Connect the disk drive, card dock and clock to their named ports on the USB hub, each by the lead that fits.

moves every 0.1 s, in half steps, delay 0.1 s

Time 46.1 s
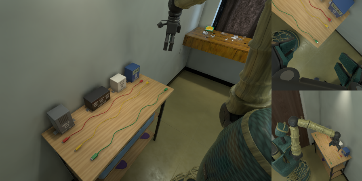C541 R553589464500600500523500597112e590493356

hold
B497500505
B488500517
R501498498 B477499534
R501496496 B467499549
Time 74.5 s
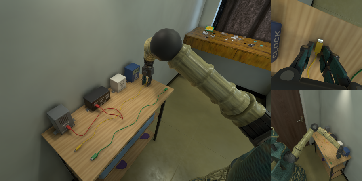C541 R528673479500600500583500444029e528552377

hold
R500498500
hold
hold
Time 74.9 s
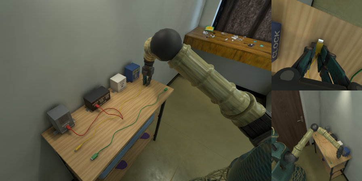C541 R528673479500600500583500444016e528552377

hold
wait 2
R501470498500494500500e505488489
R499438494500486500500e512472479
R489420483500474500500e519458467
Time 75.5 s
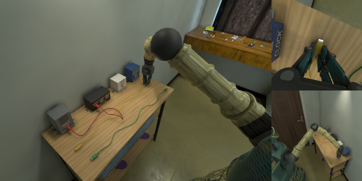C541 R528669480500600500585500447016e529551377

R478422468500466500500e522454459
R463448451500462500500e516462451
R450474438500462500500e508472445
R442492428500462500500e503480445
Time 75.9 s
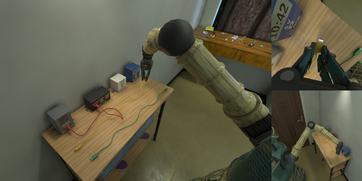C541 R522656472500600500595501469016e533542368

R443496426499462502500e504484447
R443500426499464502500e506486451
R443500426499464502500e508486452
R443498426500462500500
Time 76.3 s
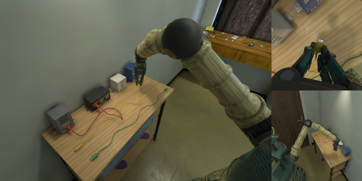C541 R510656456499600500600501497016e534539356

R443498426498462499500
R443498426497462501500
R443498426499462502500
R443498426499462502500e506492458
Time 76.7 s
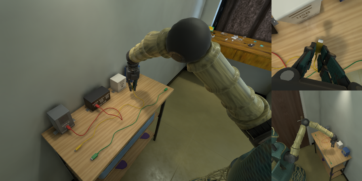C541 R498656440500600500597500525016e535536346

R442498425499462502500e502496458
R442500428500464500500
R444502429500462500500
R445506427499462502500
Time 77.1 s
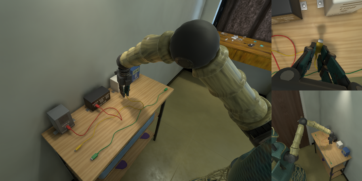C541 R485656425500600500586500551016e536535337

R445510427499462502500
R447524431499462502500e494510479
R449538442499464502500
R453538469499474502500
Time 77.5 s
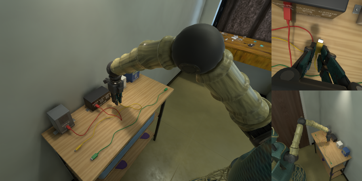C541 R474660409500600499568501573016e536536332

R458526494499484502500
R476514503
hold
R500498500500500500500
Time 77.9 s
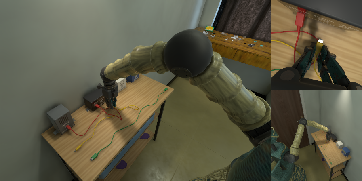C541 R467665408499600499560501580016e533540334

hold
hold
hold
hold
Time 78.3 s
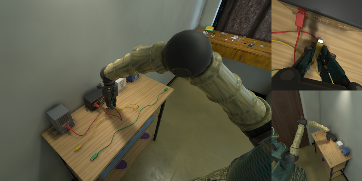C541 R467665408500600499560501580016e533540334

hold
hold
R481498504503500499500
R461498508506500499500
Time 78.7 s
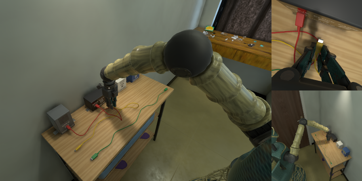C541 R466665408500600499560501580016e533540334

R461500512504500501500
R473502516
R485498516e490514508
R488496511e492512504
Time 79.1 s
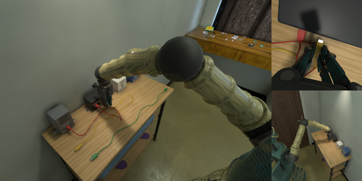C541 R459665411500600501560499580016e529544335

R488498507
R491500506
R492500509
R489500509
